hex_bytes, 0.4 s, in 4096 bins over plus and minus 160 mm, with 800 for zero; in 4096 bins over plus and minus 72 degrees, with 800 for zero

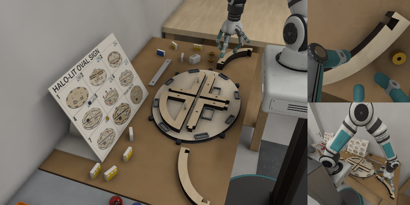R 366 714 1387, -1 100 -1, -70 0 71, 49, tips 0 -32 146, 113 -36 129, 19 26 147, -19 27 146, -113 -36 129. Base. Camera 786, 0 60 80, 100 1 0

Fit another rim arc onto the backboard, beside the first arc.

74181B8778027FE818B13800800800800800800800800800800800800800800800800800800
